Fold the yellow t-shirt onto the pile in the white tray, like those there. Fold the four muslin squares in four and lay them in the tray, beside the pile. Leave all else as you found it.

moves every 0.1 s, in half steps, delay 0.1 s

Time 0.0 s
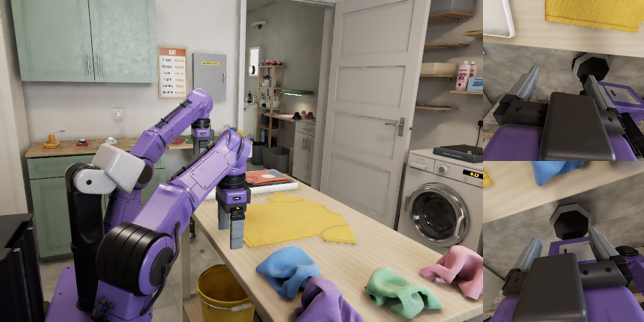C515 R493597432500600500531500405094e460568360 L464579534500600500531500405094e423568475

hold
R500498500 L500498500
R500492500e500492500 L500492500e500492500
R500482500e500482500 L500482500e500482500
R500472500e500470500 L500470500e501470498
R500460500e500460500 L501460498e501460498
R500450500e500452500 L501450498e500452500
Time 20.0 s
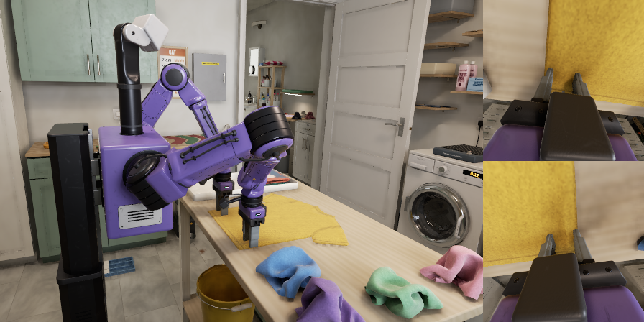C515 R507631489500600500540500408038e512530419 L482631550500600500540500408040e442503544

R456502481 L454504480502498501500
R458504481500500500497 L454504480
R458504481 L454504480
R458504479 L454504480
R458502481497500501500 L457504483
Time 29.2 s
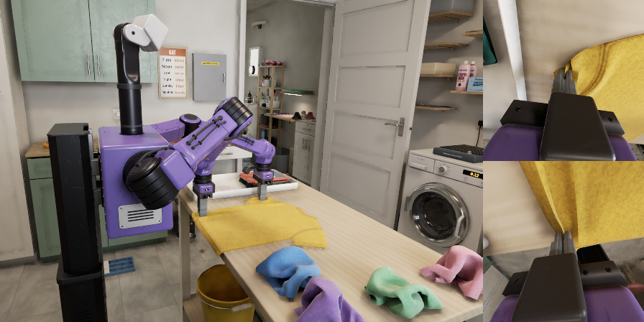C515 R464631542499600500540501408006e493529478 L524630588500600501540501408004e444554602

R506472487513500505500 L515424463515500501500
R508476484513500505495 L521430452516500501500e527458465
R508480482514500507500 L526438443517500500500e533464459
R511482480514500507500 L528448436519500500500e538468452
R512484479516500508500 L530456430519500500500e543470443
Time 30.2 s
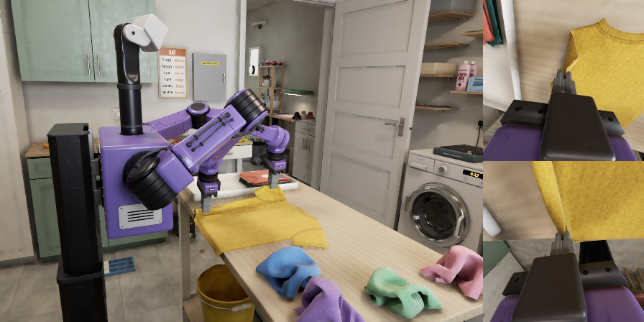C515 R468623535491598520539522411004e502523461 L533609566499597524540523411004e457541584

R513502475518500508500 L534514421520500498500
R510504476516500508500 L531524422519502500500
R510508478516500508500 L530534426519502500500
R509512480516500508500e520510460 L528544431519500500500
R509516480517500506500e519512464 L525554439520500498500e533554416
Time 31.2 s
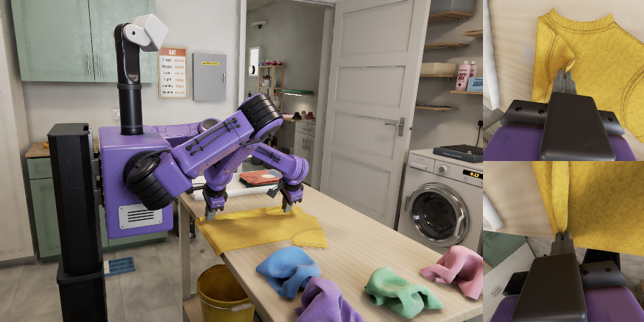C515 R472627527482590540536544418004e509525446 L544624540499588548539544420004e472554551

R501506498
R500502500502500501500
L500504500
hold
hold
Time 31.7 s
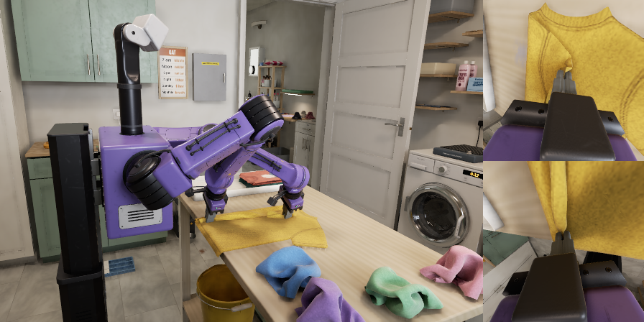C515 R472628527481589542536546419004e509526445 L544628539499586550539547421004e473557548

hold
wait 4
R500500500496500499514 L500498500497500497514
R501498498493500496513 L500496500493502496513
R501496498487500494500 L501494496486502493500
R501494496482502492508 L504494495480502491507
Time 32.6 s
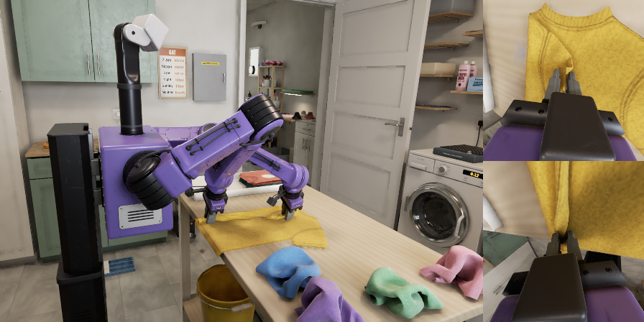C515 R472628527482589541536545418017e509525446 L544628539500587549540545420018e473556549

R502496494478502490500 L504494493476502490500
R503498491476500490507 L506496489474502489516
R505500487476500490500 L507498486474502489500
R508500482474500489508 L509500480474502489523e490496541
R510500478474500489500 L510498476476504490500e491504537
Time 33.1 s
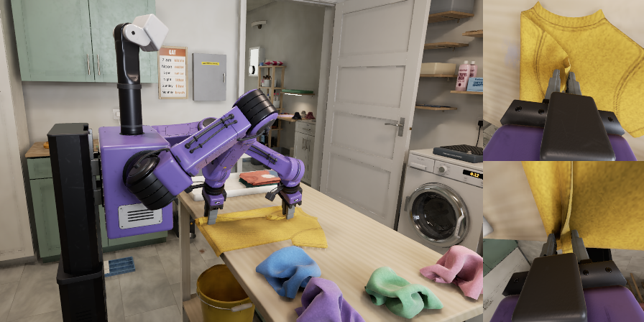C515 R472628525488596526538529412040e505522451 L545627537508594534541528413025e471552559

R511500474474500489500 L512500472476504490500e492502531
R513502468476500490500 L514500465478504490500e496506518
R514502465480500491500 L519500458478502490500
R517502462482500492500e494492498 L521500450482502492500
R517500457484500492500e496492492 L523498446484502492500
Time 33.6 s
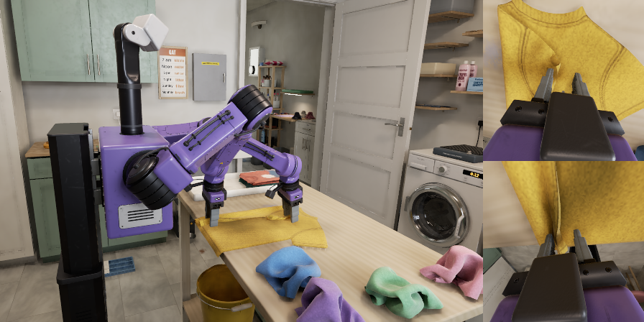C515 R475628519495599510539511409040e503520454 L548627531515597518541511409040e470554562

R519498456484500492500 L520496448486502493500
R520494454486500493500 L516494453486502493500
R520480460 L509480463
R520466467494500498500 L501468473492500497500
R519454477 L493456478
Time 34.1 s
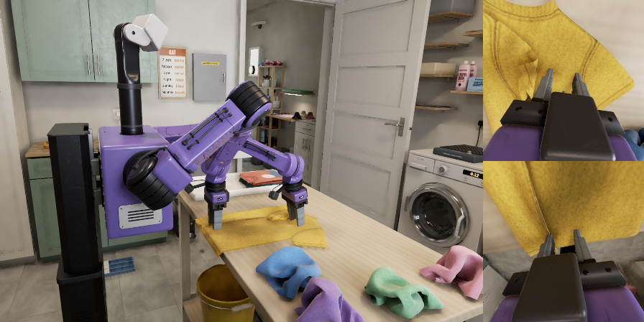C515 R479627511500600501540501408040e502518451 L551626522519598510540501408040e471554560

R517450481e500486451 L489452483
R513452487e500488456 L487452487
R511456491e498490463 L488458492
R508464494e496492473 L491466495
R508472496 L492474497
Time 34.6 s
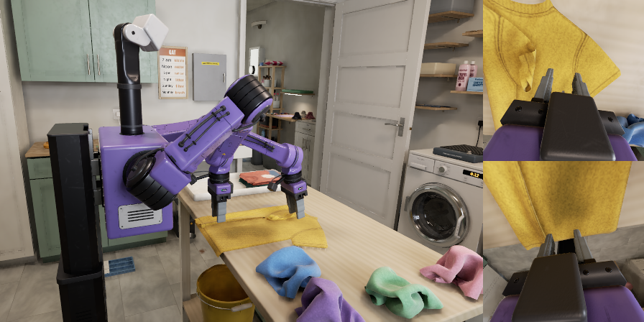C515 R482617507500600501540501408040e502514440 L550617519519598508540500408040e470548560

L494484498
R503492499
hold
hold
hold
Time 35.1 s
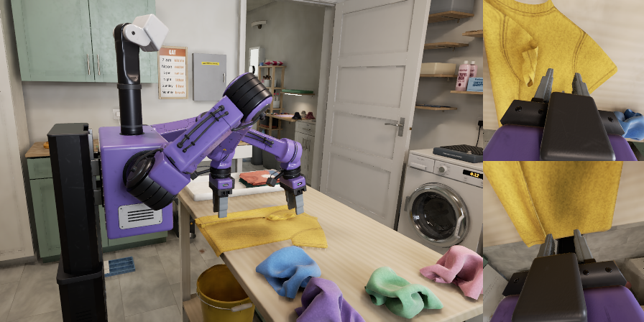C515 R483614507500600500540500408040e501514439 L549614518519598508540500408040e470547560

L495502513499500502504
L492506531499500502511e495506528
L486514554499500504500e488508549
L479522573498500506509e486512559
L478530583497500509500
L478538581497500509500
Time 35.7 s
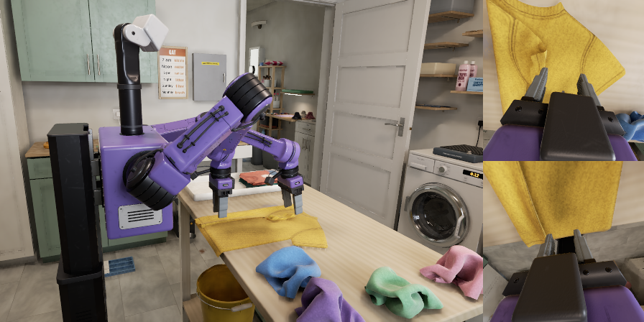C515 R483614507500600500540500408040e501514439 L547616525518598507540500408060e468548567

L481548568497500508500
L484552552
L489550532
L494540517
L503528492e506520494
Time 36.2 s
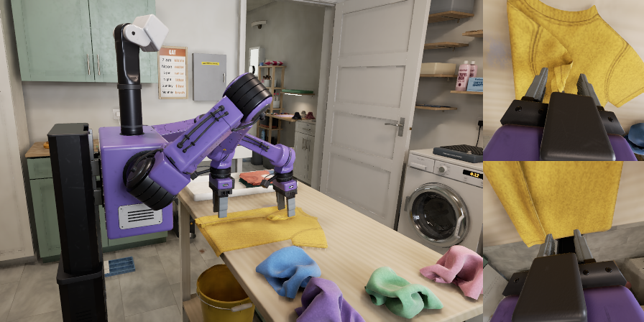C515 R483614507500600500540500408040e501514439 L543625538513599506540500408060e465551575

L512516472e514522477
L519506458e519518464
L520502454
L521500452
L521500452
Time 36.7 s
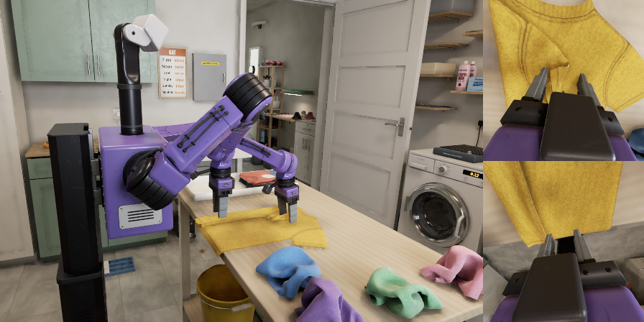C515 R483614507500600500540500408040e501513439 L546629533513599506540500408060e468555569

L521500452
L521500450
L521500450
L521500450
L518498453
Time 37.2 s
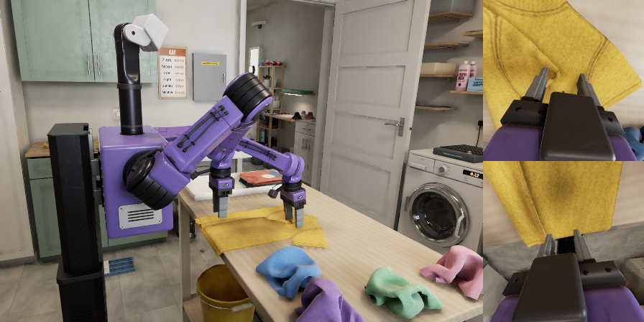C515 R483614507500600500540500408040e501513439 L550628524513599506540500408060e471556561

L516492455500500500495
L507480462
L496468469e501490485
L489458477e497480503
L484452484500500500495
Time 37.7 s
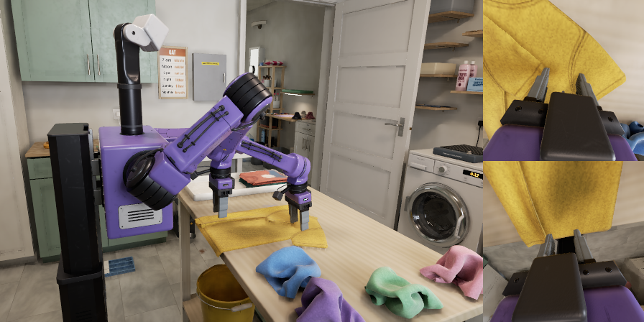C515 R483614507500600500540500408040e501513439 L552626515512599506540501408055e473557552

L483452488
L482454490
L486468493
L491482495
hold
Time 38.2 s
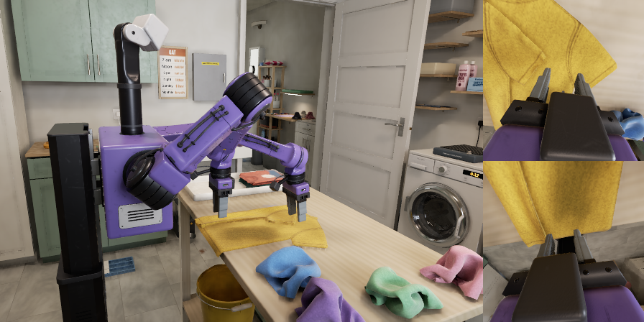C515 R483614507500600500540500408040e502513439 L549617513513599506540501408050e472551554

L500498500
hold
hold
R508498482 L494498513
R518498460 L487498525497500501497
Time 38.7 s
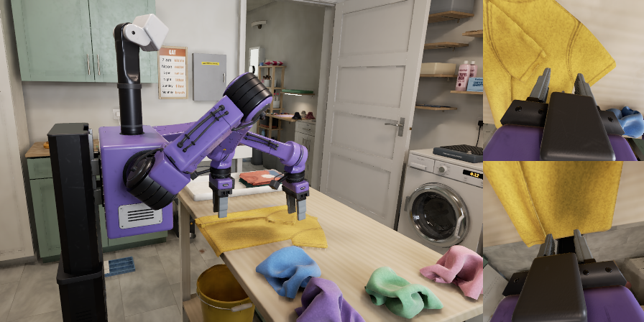C515 R483614507500600500540500408040e502513438 L548616513512599506540501408050e472551554

R535496428e507504418 L476494545e485488556
R548496404e507512388 L466494556497502503500e480486571
R559496391e501520367 L457492564499502504500e475482580
R565496385498500499500e493528360 L451492563498500506496e469482578
R571496387e485538359 L442492558498500506500e465480577
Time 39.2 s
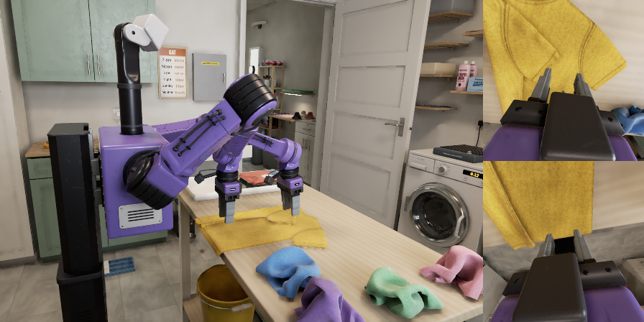C515 R490614493500600501540501408040e502515423 L544615521512599505540500408047e469548565

R577496391e478546366 L434492551497500508496e463480572
R587494405e478550385 L422494530497500509500e463478564
R598494424e484546412 L410496505497500509500e465476552
R607494452e497534453 L398498478497500509500e468474538
R611494479e510522489 L387500459497500509496e471472528
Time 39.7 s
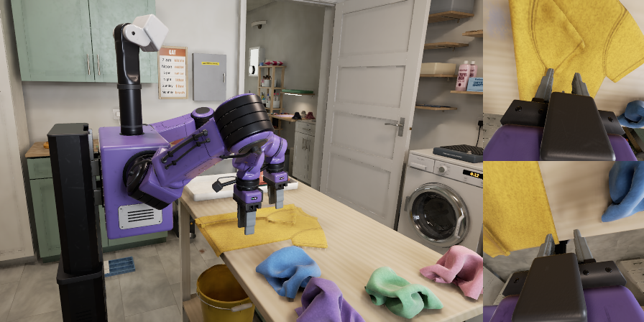C515 R506612473500600501540501408040e499524396 L530614529508600503540499408039e462544579

R614494501e521512518 L383500447497500509500e476470521
R614496514e528508535 L378500441e478470514
R619496524e534504550 L379500439497500508500e484470505
R620498533e539506560 L383502434497500508500e489472496
R622502544e543510572 L399504425e503476480
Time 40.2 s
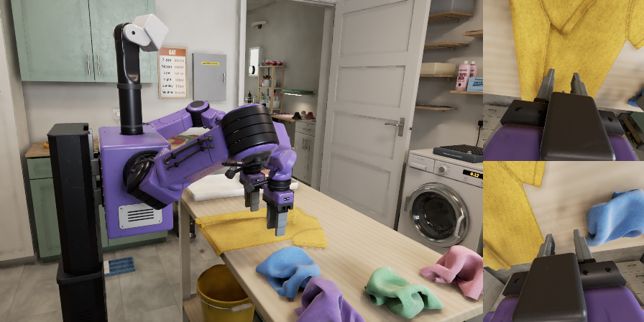C515 R528612472499600500540500408040e503527398 L508614519503600501540499408035e457538584

R622508552e546516581 L418508413498500506497e516480459
R616518557e546524588 L440512397e533488435
R610526561e545532591 L460518383e542496415
R599536562e540542592 L475526375e549506400
R590546558e537548589 L487534377e546516395
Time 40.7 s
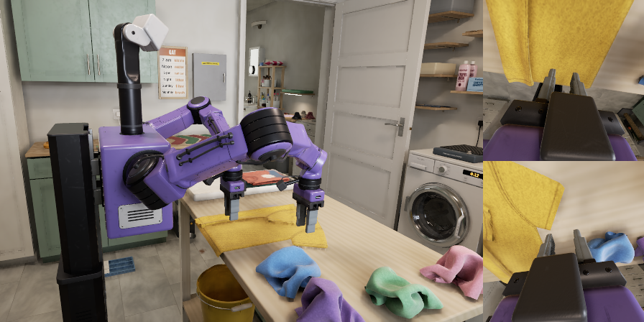C515 R554614483499600499540500408040e513532418 L491616499500600500540500408032e462534570

R567560551e530552574 L496550401e541528412
R542572538 L501562430e531536434
R521568526 L503564461e522538459
R509556516 L503556480
R503534510 L503536492
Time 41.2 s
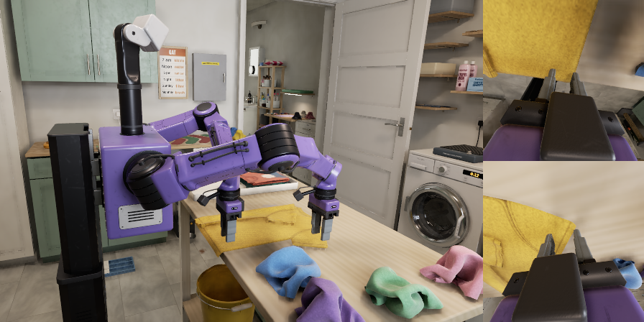C515 R564626491499600500540500408040e518541429 L491627483500600500540500408032e468541557

R501518504 L501518498
hold
hold
hold
hold
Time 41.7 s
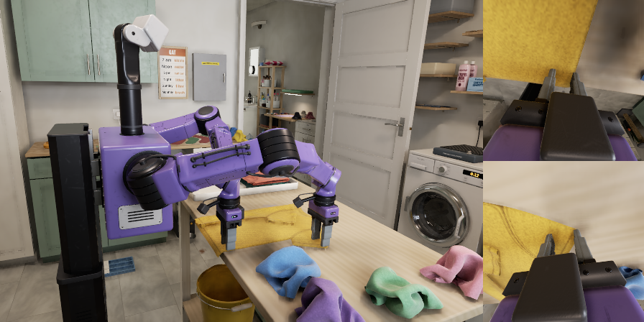C515 R565630492500600500540500408040e518542430 L491630483500600500540500408032e469542556

R500500500 L500502500
R500502500 L500504500
R500504500 L500506500
R500506500 L500506500
R500506500 L500506500
L500506500
R497504501 L500508500
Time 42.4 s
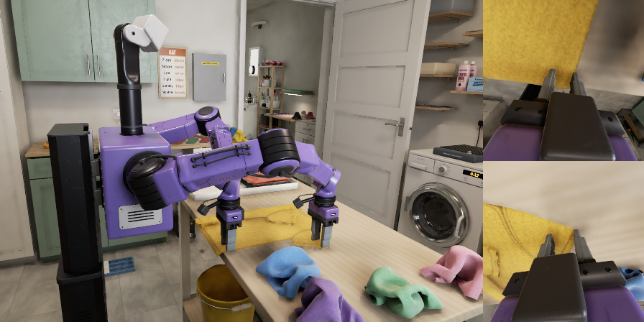C515 R565630492500600500540500408040e519543430 L491631482500600500540500408032e469542556

R499504504
R498504506500500500496 L499506502
R498504506 L499504502
R498506506500500500496 L499504504498500499497
R497506508 L498504506
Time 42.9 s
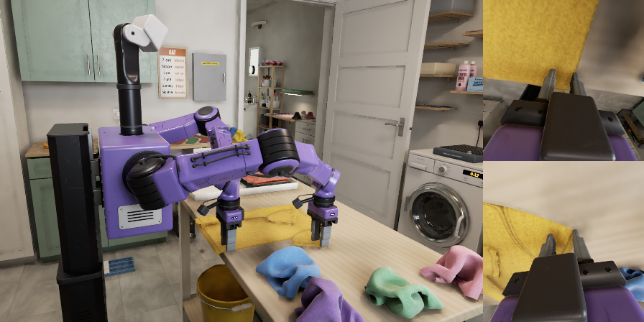C515 R564631492500600500540500408036e519543430 L491631483500600500540500408032e469542556

R497506508500498500495 L497506508500500500493
R495506509 L497506508500500500500
R496506507500500500496 L497504508500500500490
R497506508 L498504506
R497506508499500502496 L498506506500500500497
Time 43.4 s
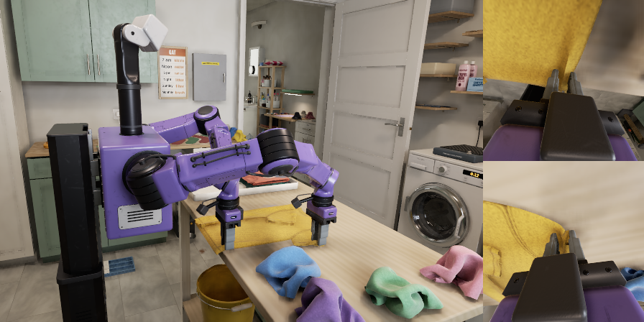C515 R564631494501600500540500408023e518543431 L490631484500600500540500408021e469541557

R497506508 L498506506
R497506509500500500495 L497506508500500500496
R496506511500500500500 L496506511
R494506511500500500493 L496504511499500502493
R497506508500500500493 L497506509499500502493
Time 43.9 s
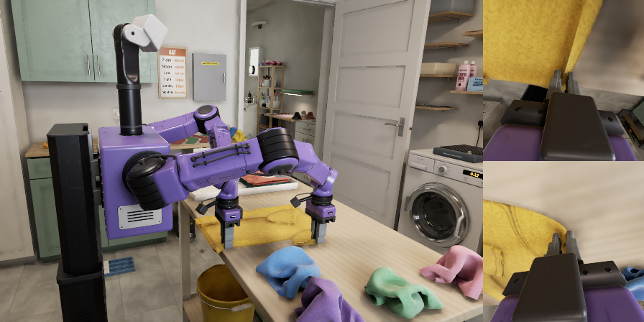C515 R563631495501600500540500408014e518543432 L490631485501600500540500408014e468541558

R498506506500500500495
hold
L499504502500500500500
hold
L499506502
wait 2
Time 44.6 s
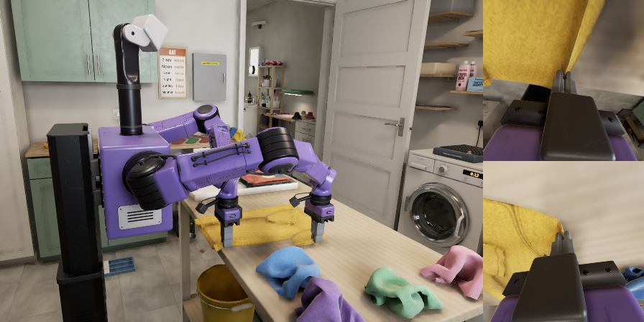C515 R563631496501600500540500408003e518542433 L490631485501600500540499408005e468541559

hold
hold
hold
hold
hold
hold
L499504502
hold
L499506502
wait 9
L499504502
hold
L499506502
hold
hold
hold
R500508500
hold
R500506500
L499504502
hold
L499506502
hold
hold
hold
hold
hold
hold
R500508500
L499504502
R500506500
L499506502
hold
hold
hold
hold
hold
hold
hold
R499492502 L499500502
R499474504496500499500 L499492502498500499500
R496452511495500496500 L498484506494500498500
R491434520494500494500 L497476508491500497500
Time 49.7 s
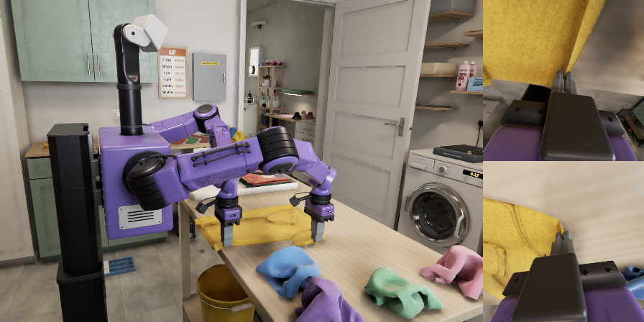C515 R563630496501600499540499408003e518542433 L490631486500600500540499408005e468540559

R485428531492500491500 L494474511489500496500
R481430542489500490500 L494476513487500495500
R479438550489500490500e482466547 L495480515487500495500
R476446557487500489500e479472554 L494484517487500495500
R472454562487500487500e479476561 L491486520486500493500
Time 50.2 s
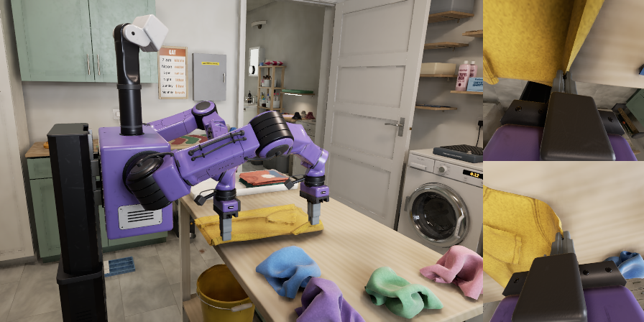C515 R560615503507599493540491409003e514532441 L489626488503600491540490409005e465538568

R468460567487500487500 L491488520486500493500
R467468571487498487500 L490488522486500493500e477506554
R466478573487498487500 L490492522485500495500e477512555
R468486574488500485500 L490494522485500495500e474514557
R468494574488500485500 L490498522485500495500e475518555
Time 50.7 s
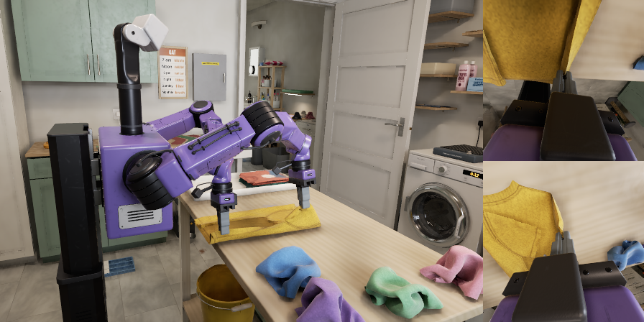C515 R554608517516598484539479410003e509530455 L487623492508598481539479410005e460539578

R466502575488500485500 L488500521484500492500e471516554
R466508575488500485500 L488500523484500492500e469516553
R466516573488500485500 L490504524486500493500e470518551
R467522571488500485500 L490506522485500495500
R468532567487498487500 L491510520485500495500
